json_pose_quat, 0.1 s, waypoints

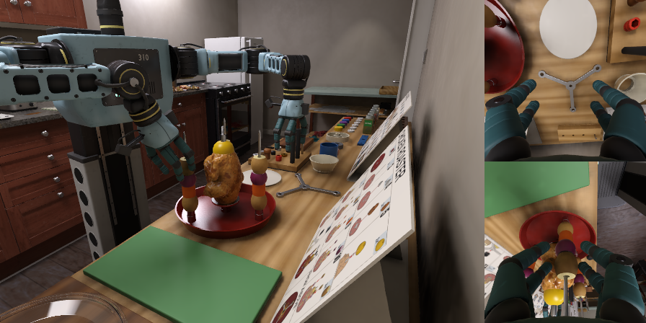R 366 -77 963, 5 40 -91, -99 12 0, 43, tips 18 -30 131, 19 30 132, -19 29 132, -19 -29 132. L 469 286 952, -2 -1 -100, -2 100 -1, 81, tips 18 47 131, 19 -50 131, -19 -50 131, -19 49 131. Base. Camera 855 -477 1197, -57 75 -34, 80 60 -2
{"right": {"position": [0.366, -0.077, 0.963], "rotation": [0.157, -0.648, 0.733, 0.137], "gripper": 0.043, "thumb": [0.018, -0.030, 0.131], "index": [0.019, 0.030, 0.132], "middle": [-0.019, 0.029, 0.132], "ring": [-0.019, -0.029, 0.132]}, "left": {"position": [0.469, 0.286, 0.952], "rotation": [0.008, 0.009, -1.000, 0.003], "gripper": 0.081, "thumb": [0.018, 0.047, 0.131], "index": [0.019, -0.050, 0.131], "middle": [-0.019, -0.050, 0.131], "ring": [-0.019, 0.049, 0.131]}, "base": [0.000, 0.000, 0.000]}

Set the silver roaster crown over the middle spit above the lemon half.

{"right": {"position": [0.376, -0.157, 1.003], "rotation": [0.094, -0.576, 0.809, 0.065], "gripper": 0.048, "thumb": [0.018, -0.032, 0.131], "index": [0.019, 0.032, 0.132], "middle": [-0.019, 0.033, 0.131], "ring": [-0.019, -0.033, 0.131]}, "left": {"position": [0.551, 0.310, 0.862], "rotation": [0.001, 0.062, -0.998, -0.001], "gripper": 0.038, "thumb": [0.018, 0.026, 0.111], "index": [0.019, -0.027, 0.112], "middle": [-0.019, -0.028, 0.112], "ring": [-0.019, 0.027, 0.112]}}
